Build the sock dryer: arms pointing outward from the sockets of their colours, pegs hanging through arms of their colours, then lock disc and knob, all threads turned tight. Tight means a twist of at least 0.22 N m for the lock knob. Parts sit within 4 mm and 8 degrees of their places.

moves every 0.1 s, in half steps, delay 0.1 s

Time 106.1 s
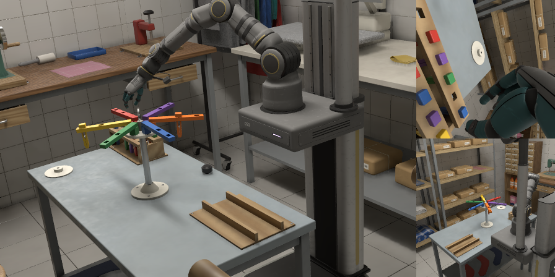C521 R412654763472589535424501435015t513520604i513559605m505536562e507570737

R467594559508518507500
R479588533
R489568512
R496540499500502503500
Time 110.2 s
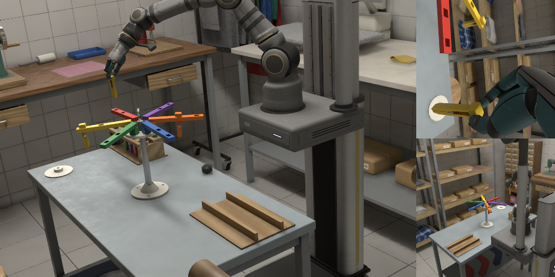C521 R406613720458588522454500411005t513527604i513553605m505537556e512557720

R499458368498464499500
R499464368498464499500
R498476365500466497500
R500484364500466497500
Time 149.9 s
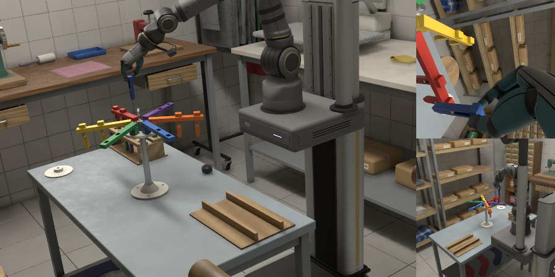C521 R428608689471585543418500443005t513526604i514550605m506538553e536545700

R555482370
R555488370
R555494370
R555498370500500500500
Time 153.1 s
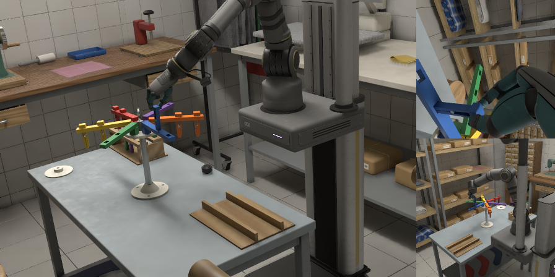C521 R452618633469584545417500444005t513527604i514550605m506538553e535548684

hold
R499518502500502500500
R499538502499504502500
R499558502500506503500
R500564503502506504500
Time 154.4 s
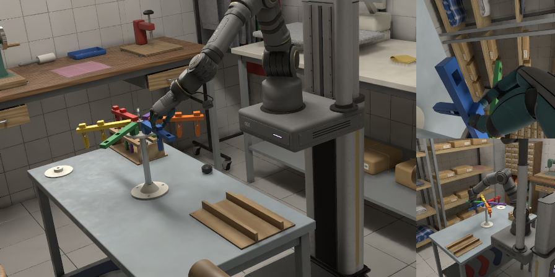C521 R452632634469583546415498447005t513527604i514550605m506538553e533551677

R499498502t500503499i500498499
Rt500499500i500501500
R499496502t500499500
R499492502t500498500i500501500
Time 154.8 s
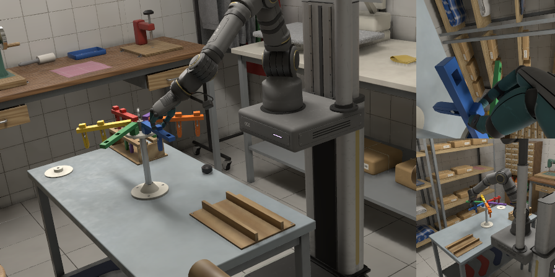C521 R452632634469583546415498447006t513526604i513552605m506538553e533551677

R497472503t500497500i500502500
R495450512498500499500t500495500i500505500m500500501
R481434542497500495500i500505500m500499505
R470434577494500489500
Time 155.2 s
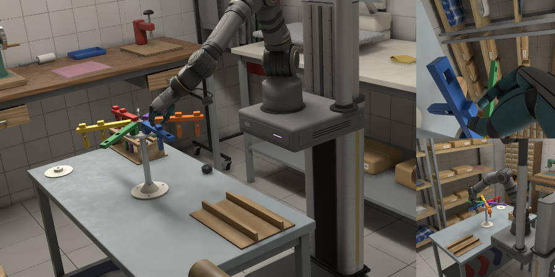C521 R452628634469583546415498447010t513523604i513554605m506538553e534550679

R455452609492502485500m500500505
R449474625492502479500m499500505
R445490633494504476500
R445498633496504475500m500500503
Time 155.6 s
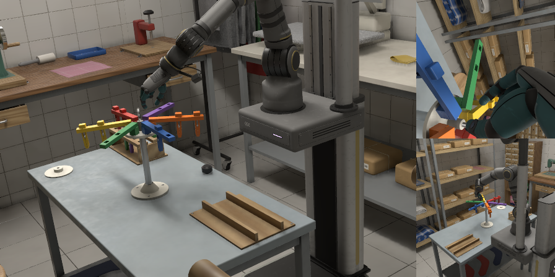C521 R446619650476587543415502448014t513520604i513558605m506537559e535547690

R445500633496504475500i499501500
R445504633493502475500m500500501
R445512633491502476500
R446520631490502481500
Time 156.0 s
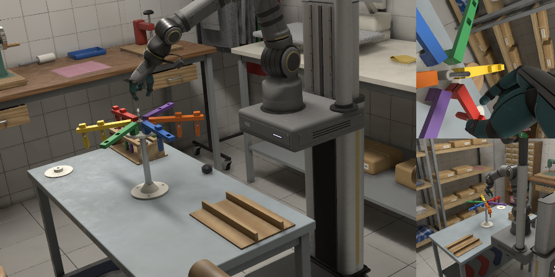C521 R437619673491591540415514450015t513520604i513559605m505537562e531547694

R449532628486500485500
R450542627484500488500
R453554624481498494500
R454564619479498497500
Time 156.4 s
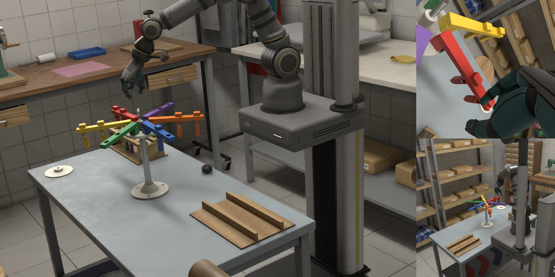C521 R428624696501594533416519449015t513520604i513559605m505536562e522550698

R458574615477498501500
R459580610475498504500
R462586607475498504500
R463590603473498506500
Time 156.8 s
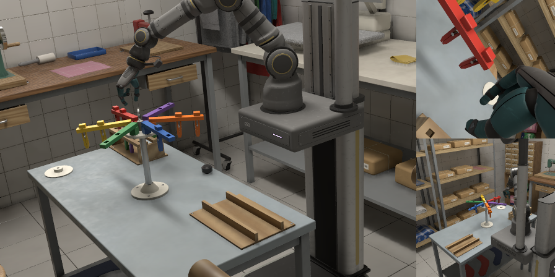C521 R420637716502598520417513446015t513520604i513559605m505536562e509556707

R464596599478498504500
R466602590479498503500
R472608574484500500500
R480610557489500501500
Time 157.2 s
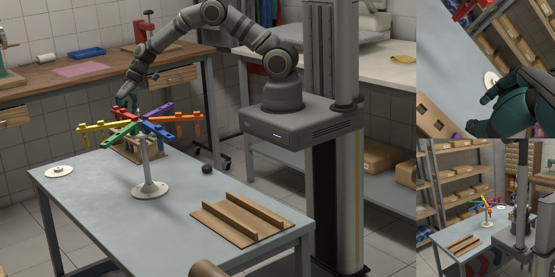C521 R413653733500600505417503444015t513520604i513559605m505536562e498570722

R488596532494500500500
R495574514
R497540500
R500518497
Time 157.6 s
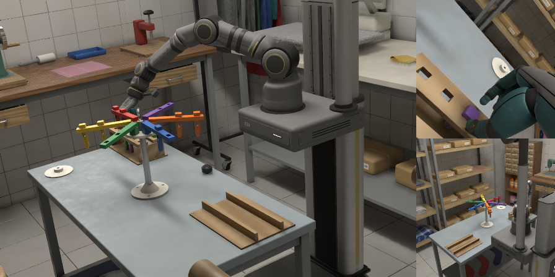C521 R411671740500600500417500444015t513520604i513559605m505536562e492585730

hold
R501500498
hold
hold
hold
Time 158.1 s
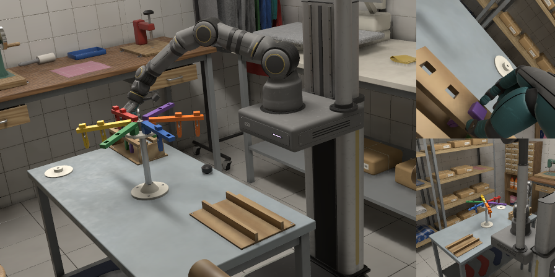C521 R411673740500600500417500444015t513520604i513559605m505536562e492586730

hold
R503498497
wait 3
Rt500502500i500498500
Rt500505500i500496500
R498500499i500496500
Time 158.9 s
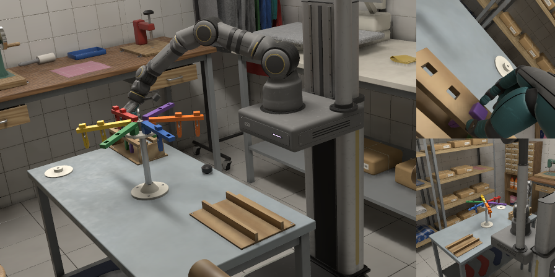C521 R411673740500600500417500444015t513520604i513559605m505536562e492586730

Rt500504500i500501500
Rt500504500
R500500500
Rt500504500
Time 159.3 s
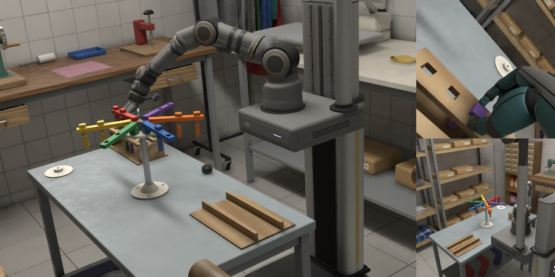C521 R411673740500600500417500444009t513525604i513557605m505536562e492586730

Rt500504500
Rt500501500i500499500
Rt500504498i501495499m500500499
Rt500508497i501491498m500500497
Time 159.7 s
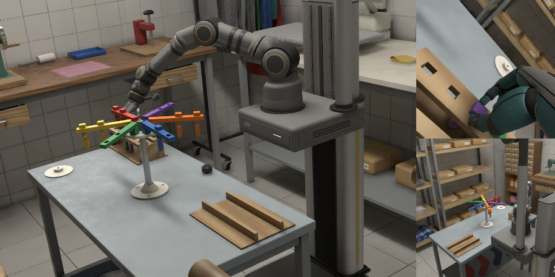C521 R411673740500600500417500444007t513528605i513558605m505536562e492586730

Rt500509497i501491498
Rt501509497i501493498m500500497
Rm500500497
R498494499
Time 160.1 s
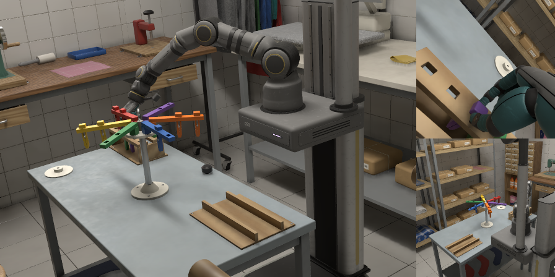C521 R411673740500600500417500444003t513529604i514554604m505537559e492586730

R498472499m500500497
R498444499
R498408499i500493498m500500498
R501386498t500508498m500500498
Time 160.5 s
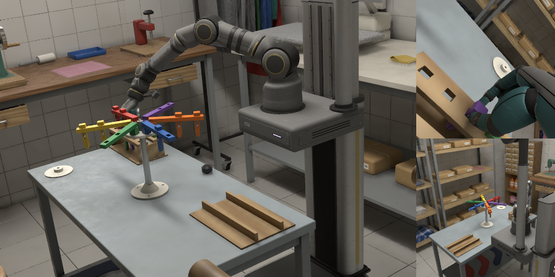C521 R411669740500600500417500444003t514530603i514554604m505537556e493584730

R504370493500502500500
R510368485500508500500
R525378463498520499500m500501499
R542392441498534499500
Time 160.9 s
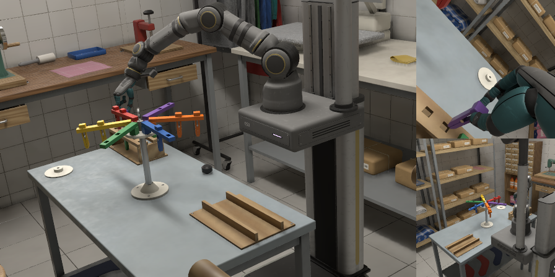C521 R411648739500600500416500445003t513530604i513554604m505537554e498572726

R556408418497544497500
R565422408498550499500
R567430402497554497500
R567434399498554499500
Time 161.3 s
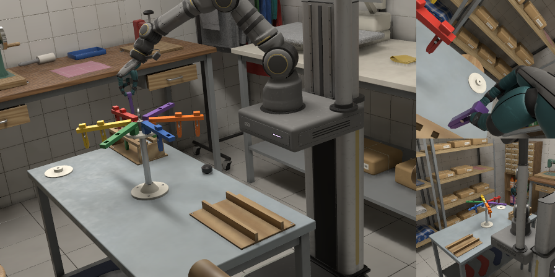C521 R420631727500600499406500466003t513530604i513554604m505538553e512555714

R569434398497556497500
R569436398496554499500
R570436399496556499500
R569438401496556499500
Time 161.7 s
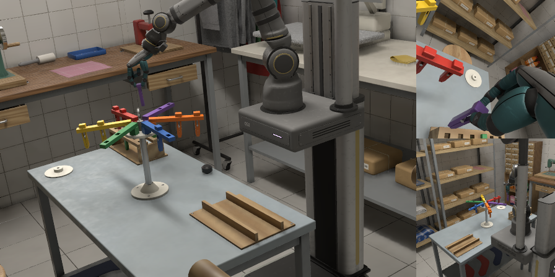C521 R432619709500600497400500499003t513530604i513554604m505538553e531546704

R569450401498558499500
R563466407499556502500
R548500427499544502500
R528524456499528502500
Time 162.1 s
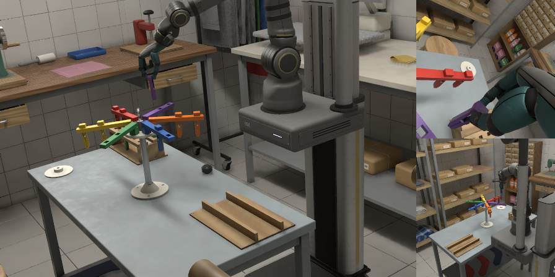C521 R445610691499600495405501532003t513530604i513554604m505538553e545544704

R512532481
hold
hold
hold
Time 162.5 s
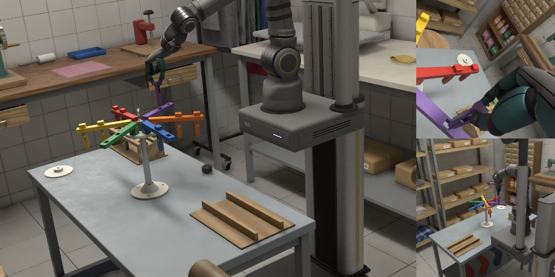C521 R449614686498600495410500543003t513530604i513554604m505538553e546544703

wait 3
R497500500
hold
hold
R497504500502500501500
R496508499
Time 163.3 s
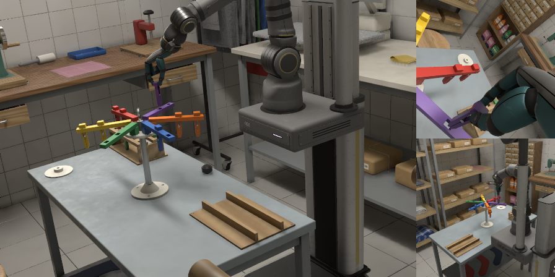C521 R449614686498600495410500543003t513530604i513554604m505538553e545544703

R496512499500500503500
R497512500
R499514502
R498514499
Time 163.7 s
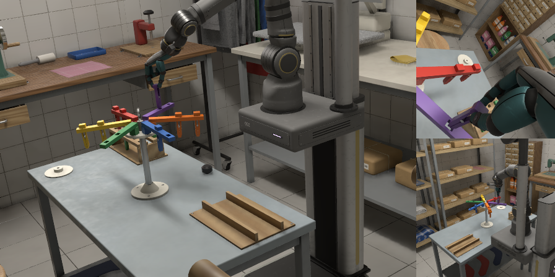C521 R448616686496600495410499543003t513530604i513554604m505538553e545544703

R498512499
hold
hold
hold
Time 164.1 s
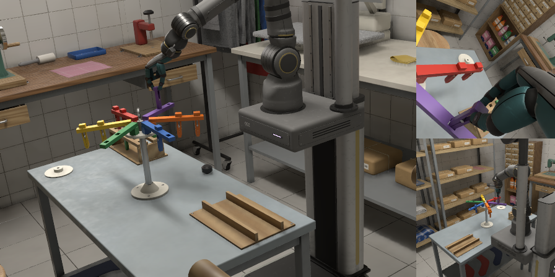C521 R448618685496600495410499543003t513530604i513554604m505538553e544544703

R500518500502498501500
R501540498502498504500
R501558496503498505500
R502564494503498505500
R502558494502498504500
